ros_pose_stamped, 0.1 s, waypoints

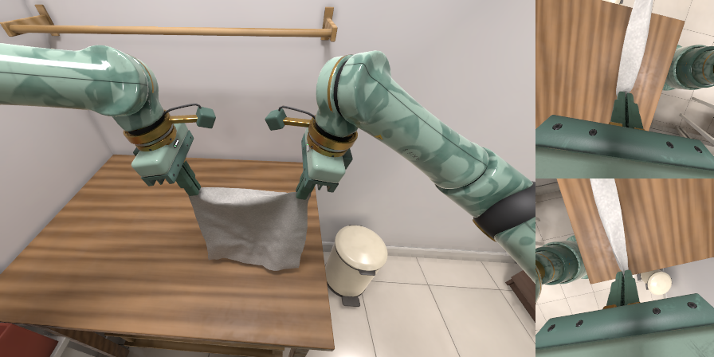R 454 -67 336, 10 19 -98, 99 -6 9, 2. L 462 146 336, 7 -21 -97, -99 6 -9, 2. Base. Head 0 43. Camera 154 0 648, 73 0 -68, 0 -100 0
right_pose: {position: {x: 0.4535, y: -0.0673, z: 0.3356}, orientation: {x: -0.719, y: -0.686, z: -0.103, w: 0.032}}
right_gripper: {position: 0.0024}
left_pose: {position: {x: 0.4624, y: 0.1457, z: 0.3364}, orientation: {x: 0.679, y: -0.726, z: 0.103, w: 0.046}}
left_gripper: {position: 0.0021}
base: {forward: 0.0000, left: 0.0000, turn_left: 0.000}
head: {pan: -0.001, tilt: 0.750}

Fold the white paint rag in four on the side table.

right_pose: {position: {x: 0.4536, y: -0.0676, z: 0.3349}, orientation: {x: -0.720, y: -0.686, z: -0.101, w: 0.033}}
right_gripper: {position: 0.0033}
left_pose: {position: {x: 0.4628, y: 0.1457, z: 0.3366}, orientation: {x: 0.679, y: -0.725, z: 0.104, w: 0.045}}
left_gripper: {position: 0.0030}
base: {forward: 0.0000, left: 0.0002, turn_left: 0.001}
head: {pan: -0.005, tilt: 0.750}
